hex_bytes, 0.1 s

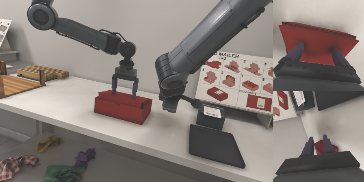R 179 266 682, 27 62 74, -21 79 -58, 33. L -29 284 826, 0 100 0, -95 0 32, 94. Base. Camera 398, 3 31 95, 99 -11 0

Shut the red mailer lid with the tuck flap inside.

9307A184285080D809A62806803853800800800010800800800
